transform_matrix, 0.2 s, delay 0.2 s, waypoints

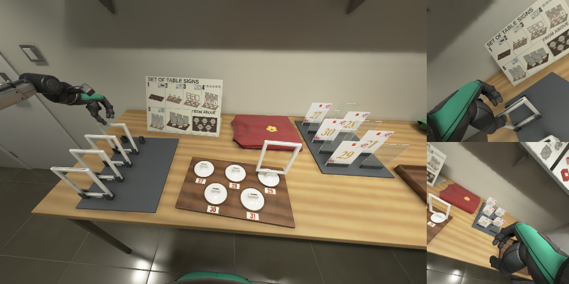R 239 -471 454, 1 0 -100, 98 -21 1, 22, tips 15 28 124, 24 65 125, 6 65 125, -10 40 66, -21 39 59. L 582 478 214, 6 -2 -100, -100 -1 -6, 26, tips 16 -26 124, 24 -67 125, 6 -67 125, -9 -40 66, -22 -39 59. Base. Head 4 41. Camera 98 6 566, 73 6 -68, 8 -100 0
right matrix: 0.212 0.977 0.009 0.239 0.977 -0.212 0.002 -0.471 0.003 0.008 -1.000 0.454; gripper: 0.022; thumb: 0.015 0.028 0.124; index: 0.024 0.065 0.125; middle: 0.006 0.065 0.125; ring: -0.010 0.040 0.066; little: -0.021 0.039 0.059
left matrix: 0.011 -0.998 0.056 0.582 -1.000 -0.012 -0.018 0.478 0.018 -0.056 -0.998 0.214; gripper: 0.026; thumb: 0.016 -0.026 0.124; index: 0.024 -0.067 0.125; middle: 0.006 -0.067 0.125; ring: -0.009 -0.040 0.066; little: -0.022 -0.039 0.059
base: 0.000 0.000 0.000
head: 0.076 0.719

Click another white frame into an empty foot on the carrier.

right matrix: 0.212 0.977 0.004 0.239 0.977 -0.212 0.000 -0.471 0.001 0.004 -1.000 0.455; index: 0.024 0.065 0.126; middle: 0.006 0.066 0.125
left matrix: 0.012 -0.998 0.057 0.582 -1.000 -0.012 -0.015 0.478 0.016 -0.056 -0.998 0.214; gripper: 0.027; index: 0.023 -0.067 0.126; middle: 0.007 -0.068 0.125; ring: -0.010 -0.039 0.065; little: -0.021 -0.039 0.059
base: 0.000 0.000 -0.001
